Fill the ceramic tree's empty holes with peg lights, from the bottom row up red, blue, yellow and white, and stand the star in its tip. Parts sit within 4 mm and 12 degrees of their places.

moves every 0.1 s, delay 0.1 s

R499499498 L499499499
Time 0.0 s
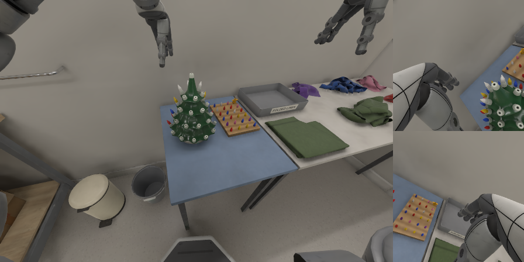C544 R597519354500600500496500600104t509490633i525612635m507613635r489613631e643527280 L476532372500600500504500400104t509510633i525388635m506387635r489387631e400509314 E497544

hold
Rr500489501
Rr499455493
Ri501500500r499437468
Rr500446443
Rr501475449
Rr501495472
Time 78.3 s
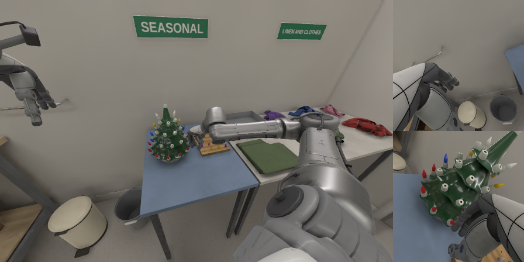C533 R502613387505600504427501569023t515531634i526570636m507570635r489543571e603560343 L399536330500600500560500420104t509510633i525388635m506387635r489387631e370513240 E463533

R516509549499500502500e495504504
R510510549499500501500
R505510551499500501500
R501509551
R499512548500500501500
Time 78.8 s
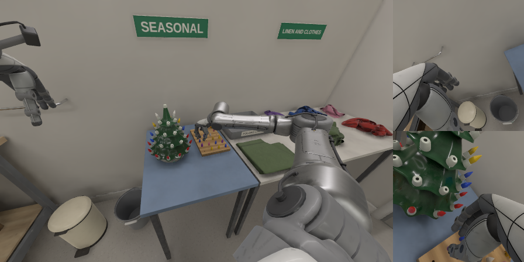C533 R509619415501600500427501568023t515531634i526570636m507570635r489543571e600561345 L399536330500600500560500420104t509510633i525388635m506387635r489387631e370513240 E463533

R497514542
R496515530
R497514515
R498510504
hold
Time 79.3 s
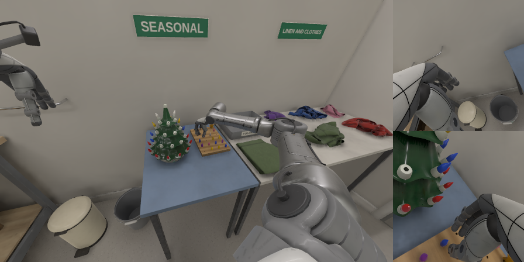C533 R509627432500600499427500568023t515531634i526570636m507570635r489543571e589570351 L399537330500600500560500420104t509510633i525388635m506387635r489387631e370513239 E463533

hold
R499499499
hold
hold
hold
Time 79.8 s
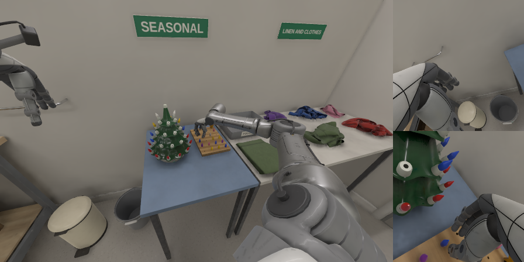C533 R508628433500600500427500568023t515531634i526570636m507570635r489543571e588571352 L399536330500600500560500420104t509510633i525388635m506387635r489387631e370513240 E463533

hold
R499497497
hold
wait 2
R500504499
R500511498t500501500i500497500m500498500
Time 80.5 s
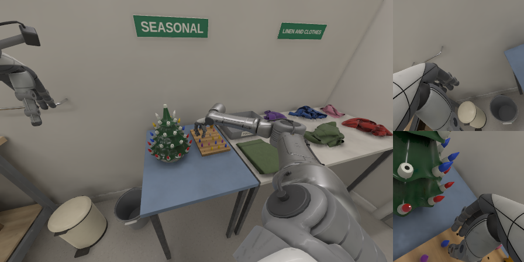C533 R508627432500600500427500568023t515531634i526570636m507570635r489543571e588571352 L399536330500600500560500420104t509510633i525388635m506387635r489387631e370513240 E463533

R500516498t501504500i500494500m500495500
R500518499i500494500m500495500
R500516499t501504500i500494500m500495500
R500512498t501504501i500495500m500495500
R500506498
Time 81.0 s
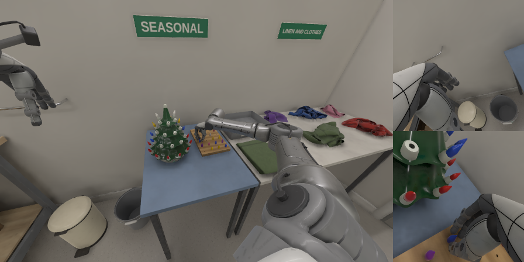C533 R508636432500600500427500568013t516535634i526564636m507565636r489543571e587576351 L399536330500600500560500420104t509510633i525388635m506387635r489387631e370513240 E463533

Rt501504500
Rt500504498i499496499m500498499r500500499
Rt500505497i499495498r500500497
Rt500502498i499496498
R500498499t500503499i499496498r500500497
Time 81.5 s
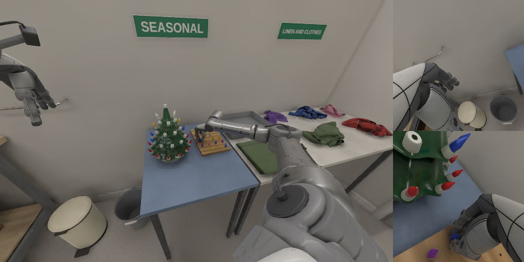C533 R508638432500600500427500568006t517538634i526561636m507560635r489543570e587577351 L399536330500600500560500420104t509510633i525388635m506387635r489387631e370513240 E463533

R500492498t500505499i499495498m500499499r500500497
R500483498t500507499m500498499r500500497
R500470496t500508498i499495499r500500497
R500460490500499500500t500508497i498494498m500498499r500501497
R500461475501496500500t500509497i498492498m500497499r500501497
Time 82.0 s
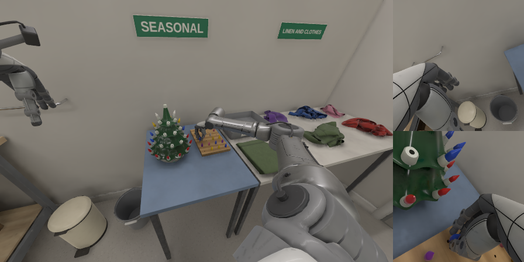C533 R508631432500600500427500568005t517539634i526561636m507559634r489543565e588573351 L399536330500600500560500420104t509510633i525388635m506387635r489387631e370513239 E463533

R501469460502493500500t500510497i498491497m500496498r500501497e523474490
R501478450502491500500t500512496
R501484446502491499500t501514495i498490496m499496498r500501498
R497486446503490499500t501514495i497490496m499496498
R493486446504490499500t501514495r500502499
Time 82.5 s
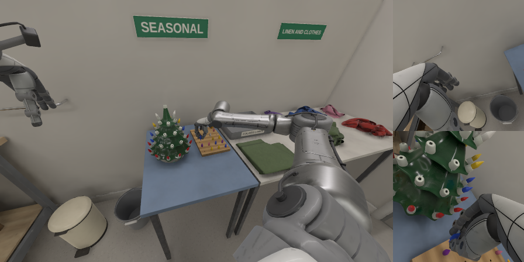C533 R508616411501600505419498559003t517540633i527560636m507558633r489545561e601560344 L399537330500600500560500420104t509510633i525388635m506387635r489387631e370513240 E463533

R486486447505490498500t501514496i497489496
R479486450505490498500t500514496
R471486455506490498500t500514495
R464486460506490498500t500512496i497490497m500498500
R459486466507490497500t500509497i497491497m500499500
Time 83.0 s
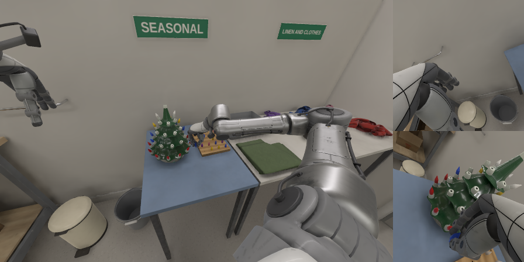C533 R499609385503599516410495542002t517541634i527561636m506556633r489547560e605555341 L399537330500600500560500420104t509510633i525388635m506387635r489387631e370513240 E463533

R455486471507490497500t499507498m500500501
R451486479507491497500t499505499i498492497m500502501
R449487487508491496500t499502499i499493497m501503501
R449487499509492496500t499501499i499495498m501504501r500499502
R451488509508493497500t499502499r500499503
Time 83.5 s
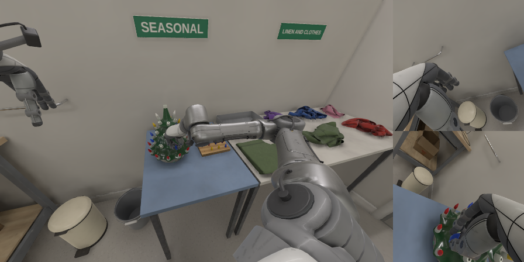C533 R474602373505595531403497525004t517539634i526561636m506557634r489547560e583568355 L399537330500600500560500420104t509510633i525388635m506387635r489387631e370513240 E463533

R457494515507493497500t499504499i499495499m500501501r500499503
R466500518506494497500t500508498i498494498m500497499
R480505515t500514496i498491497m499494498
R493509509502499500500t500514495r500500498
R500506504t500510497i498493497m500498499r500501497
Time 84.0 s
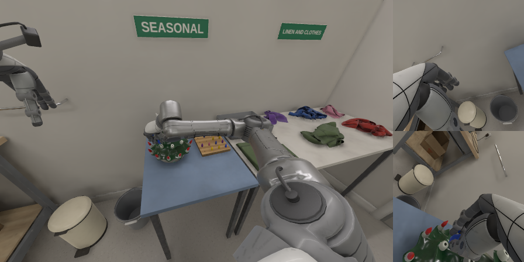C533 R453600381507591542401501514005t517539634i526560636m507558634r489546564e561572362 L399537330500600500560500420104t509510633i525388635m506387635r489387631e370513240 E463533

R501502501t499505498i498494498m500501500
Rt499504499i498494498m500502501
Rt498503499i499494498r500500501
Rt499505498i499493497
Rt499506499
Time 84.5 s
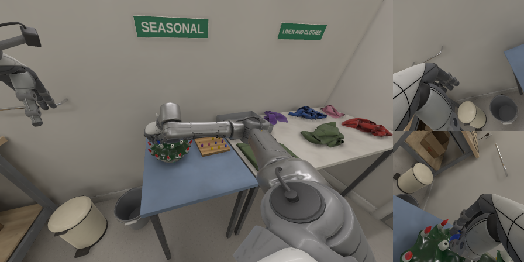C533 R453602382507590543401501514005t517538634i526561636m506558634r489546561e561573362 L399537330500600500560500420104t509510633i525388635m506387635r489387631e370513240 E463533

R501499499t499506498i499495498m500500499
Rt499509498i498494498m500498499r500500499
R501499499t499508497
Rt499508497i498493498
Rt499508498
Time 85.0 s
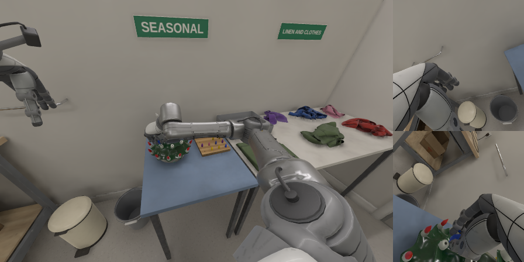C533 R453602382507590543401501514004t517539634i526560636m506558634r489546561e561573361 L399537330500600500560500420104t509510633i525388635m506387635r489387631e370513240 E463533

Rt498508498r500500499
R500501499t498508498
R499504500t498507498
R499506501499501499500t498506499i499494498m501500500
R500506502t498505499i499495498r500500501
